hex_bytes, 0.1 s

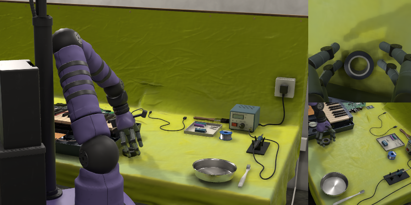R -58 649 1798, 32 95 -3, -9 0 -100, 68, tips 19 -42 146, 18 42 146, -18 42 146, -18 -42 146. Camera 672, 1 25 97, 100 -2 0

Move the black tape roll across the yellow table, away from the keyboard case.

7F27FF7F78008007FF73E800800800800800800800800800800800800
